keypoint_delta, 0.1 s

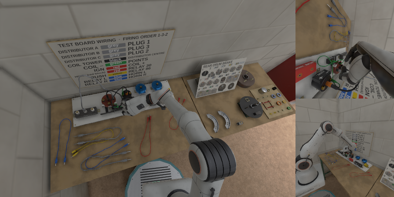R -48 836 361, -53 66 53, -65 9 -76, 9, tips 24 45 155, 25 89 156, 9 62 105, -14 57 94, -30 56 84. Base. Camera 989, 10 89 44, 99 -11 0

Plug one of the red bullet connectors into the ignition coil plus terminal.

R515506496504512491510522477t500500500i500500500m500500500r499500500l500500500 B500500500
